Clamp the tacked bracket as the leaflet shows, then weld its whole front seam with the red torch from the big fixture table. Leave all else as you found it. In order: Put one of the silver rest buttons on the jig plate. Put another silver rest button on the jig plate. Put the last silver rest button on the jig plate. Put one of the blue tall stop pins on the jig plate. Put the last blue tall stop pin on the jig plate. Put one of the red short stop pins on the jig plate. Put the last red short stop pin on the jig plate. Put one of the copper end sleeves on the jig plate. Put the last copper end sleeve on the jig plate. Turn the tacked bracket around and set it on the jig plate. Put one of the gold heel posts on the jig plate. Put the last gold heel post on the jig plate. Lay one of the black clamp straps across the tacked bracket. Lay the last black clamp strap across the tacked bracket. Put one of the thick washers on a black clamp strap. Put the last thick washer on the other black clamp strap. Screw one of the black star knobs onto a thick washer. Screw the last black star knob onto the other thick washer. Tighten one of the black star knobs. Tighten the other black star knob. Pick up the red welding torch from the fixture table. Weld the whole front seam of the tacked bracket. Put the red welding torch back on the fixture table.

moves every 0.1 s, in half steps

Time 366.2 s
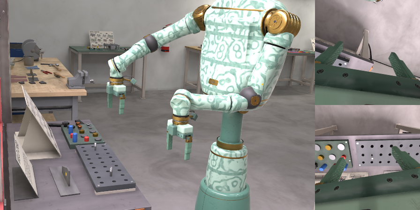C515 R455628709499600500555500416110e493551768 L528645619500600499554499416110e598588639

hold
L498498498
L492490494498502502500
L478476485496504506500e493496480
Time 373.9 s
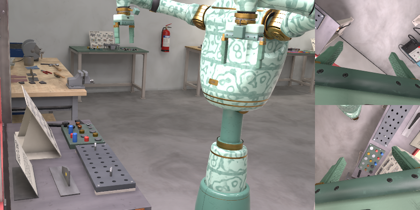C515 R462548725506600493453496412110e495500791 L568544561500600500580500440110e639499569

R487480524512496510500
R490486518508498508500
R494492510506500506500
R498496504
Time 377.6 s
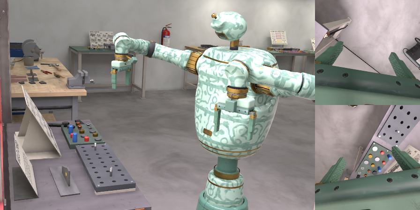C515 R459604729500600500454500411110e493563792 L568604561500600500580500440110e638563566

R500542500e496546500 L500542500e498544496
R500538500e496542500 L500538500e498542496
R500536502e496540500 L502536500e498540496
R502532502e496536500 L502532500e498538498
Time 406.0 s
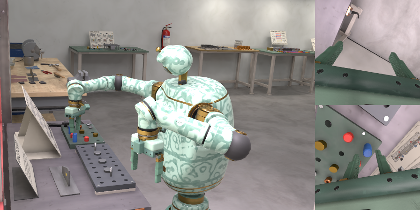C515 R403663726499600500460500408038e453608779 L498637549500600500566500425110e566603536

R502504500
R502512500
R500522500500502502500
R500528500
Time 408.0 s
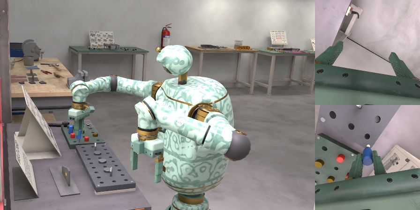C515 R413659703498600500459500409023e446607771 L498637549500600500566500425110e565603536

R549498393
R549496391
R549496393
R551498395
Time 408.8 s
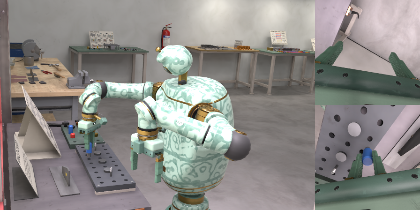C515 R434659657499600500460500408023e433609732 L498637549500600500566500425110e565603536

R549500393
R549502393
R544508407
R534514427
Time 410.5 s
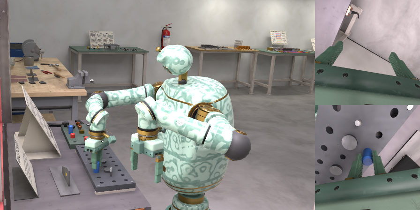C515 R445669632499600499460499408023e436616704 L498637549500600500566500425110e566603536

hold
hold
hold
R500502500500500500513
hold
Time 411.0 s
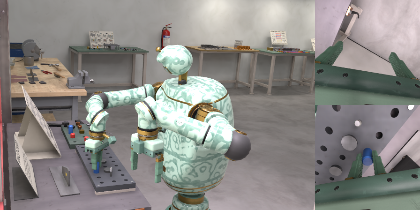C515 R445670632499600499460499408034e436617704 L498637549500600500566500425110e566603536

hold
hold
R500484502
R500456500
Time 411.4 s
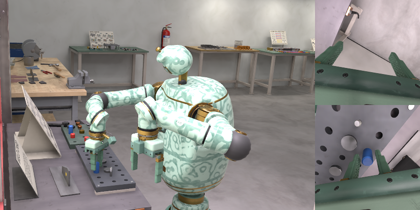C515 R445669632499600499460499408036e436616704 L498637549500600500566500425110e566603536

R493442520
R477446557500504500500
R462464587500506498500
R455482603500506498500
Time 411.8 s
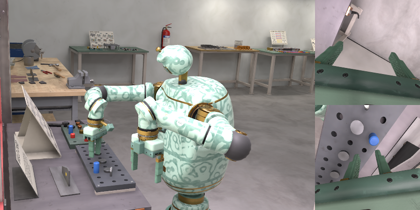C515 R441658642499600499458499409036e434609715 L498637549500600500566500425110e566603536

R451496613502506500500e491500612
R451500613502508500500e501504612
R451502613502508500500
R453500613502506500500
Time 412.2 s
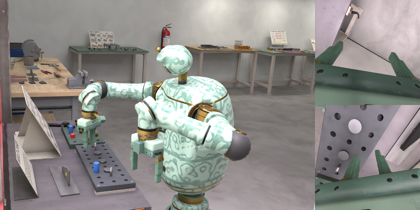C515 R430658665499600499453498412036e434609739 L498637549500600500566500425110e566603536

R451502615502506500500
R451502613500508500500
R451502615502508500500
R451502615502506500500
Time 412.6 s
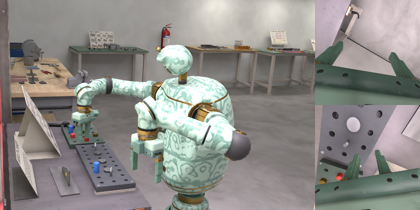C515 R420658690499600499449499414036e440608760 L498637549500600500566500425110e566603536

R451502611502506500500
R451502613502508500500
R451500613502508500500
R451500613500508500500
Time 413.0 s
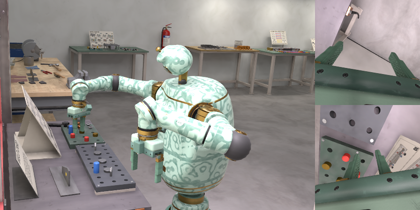C515 R410659714499600499445499417036e450607775 L498637549500600500566500425110e566603536

R451502613500508500500
R451504613502506502500
R451506613502506502500
R451508613502508502500
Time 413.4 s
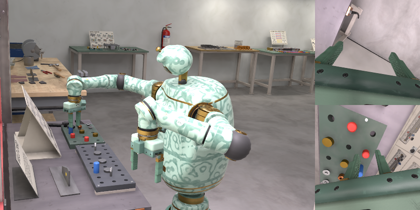C515 R399659738499600499441499419036e457607783 L498637549500600500566500425110e566603536

R457512601
R466516579502504500500
R477514551502504500500
R491506522
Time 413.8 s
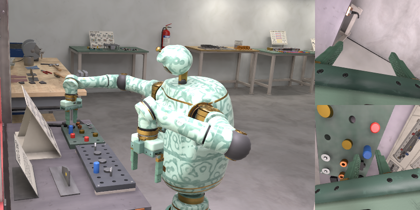C515 R392662756499600500438499422036e459607785 L498637549500600500566500425110e566603536

R498500504
hold
hold
hold
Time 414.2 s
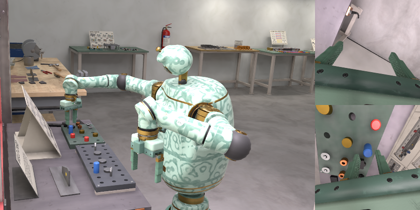C515 R392663756499600500437499422036e459608785 L498637549500600500566500425110e566603536

R498510500
R498520500
R500526500
R500530500
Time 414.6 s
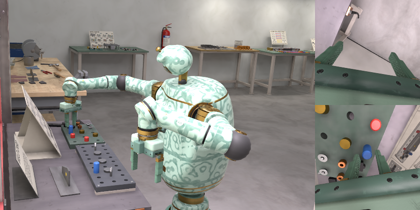C515 R391666756499600500437500422036e459609785 L498637549500600500566500425110e566603536

R500530500
R500526500
R502514500
R502504500
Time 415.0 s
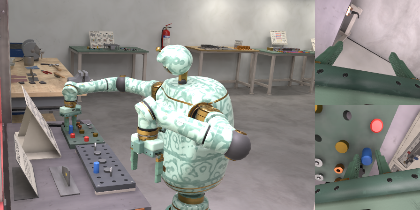C515 R391672756499600500437500422036e458610784 L498637549500600500566500425110e566603536

hold
R500498500498500500464
hold
hold
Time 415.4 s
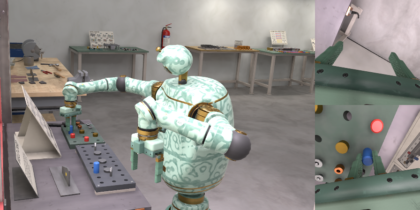C515 R391672756499600499437499422023e458610785 L498637549500600500566500425110e566603536

hold
R500496500
R500476500
R502454496
R511438476500500500500
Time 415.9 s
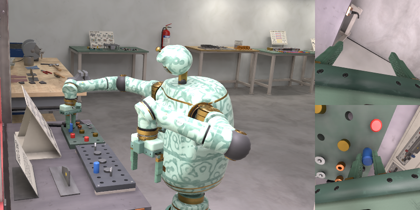C515 R391667756499600500437499422023e459609785 L497637549500600500566500425110e566603536

R523432451
R536446425
R544468407
R547488399
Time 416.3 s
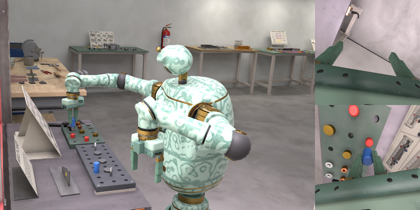C515 R398657741499600500437499422023e457606784 L498637549500600500566500425110e566603536

R549498397
R551504397
R551506397
R551506397
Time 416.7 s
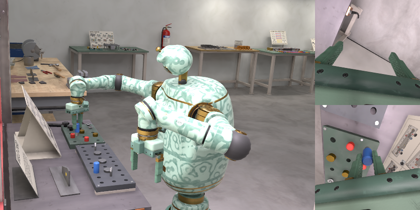C515 R408657720499600500437499422023e452607778 L498637549500600500566500425110e566603536

R549504395
R549504395
R551506395
R551506397
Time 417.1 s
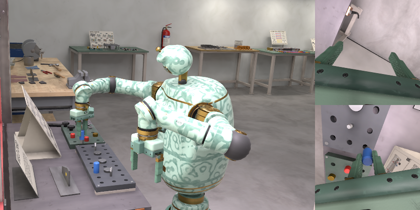C515 R418659697499600500437499422023e443609766 L498637549500600500566500425110e566603536

R547506401
R540510419
R528512441
R515508470
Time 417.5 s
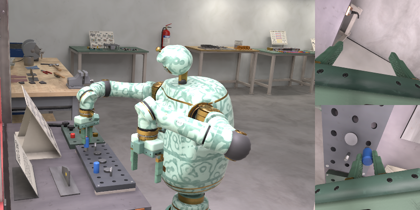C515 R426661680499600500437499422023e437611752 L498637549500600500566500425110e566603536

R506502490
hold
R502498502
R502500502
R502506500
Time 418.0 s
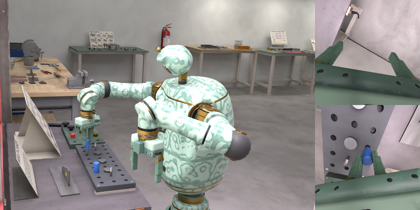C515 R427662678499600499437499422023e437612751 L498637549500600500566500425110e566603536

R502512500
R500516500
R500520500500500502500
R500526500
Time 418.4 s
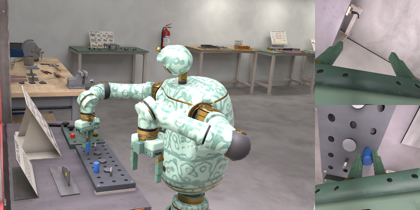C515 R427665678499600499437499422023e437614751 L498637549500600500566500425110e566603536

R502530500
R502520500
hold
hold
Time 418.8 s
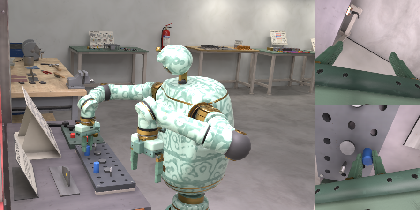C515 R427670678498600499437498422023e437616751 L498637549500600500566500425110e566603536

R502500500500500498513
hold
hold
hold
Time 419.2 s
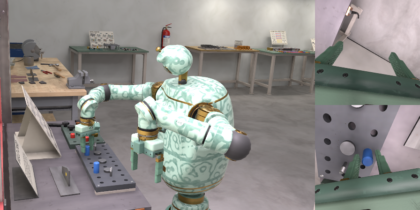C515 R427670678499600499437499422036e437616751 L498637549500600500566500425110e566603536

R500486502
R500460500
R497446520500498500503
R489452554500492500500
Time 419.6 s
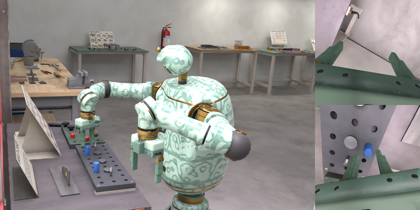C515 R427662681499600499438499421039e437612752 L498637548500600500566500425110e566603536

R482472588500488500500
R481496609500486500500
R479512615500484500500
R479518617502484500500
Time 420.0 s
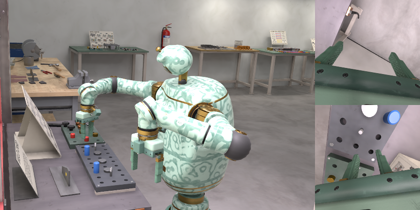C515 R422661704499600499448498415039e446609770 L498637549500600500566500425110e566603536

R479520617502484500500
R481524615502484500500
R483526600502486500500
R486526576502488500500
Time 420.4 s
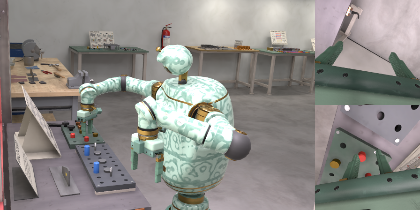C515 R418667727499600500457499410039e459609785 L498637549500600500566500425110e566603536

R491520550502492500500
R497508522
R498500504500500502500
R500498500
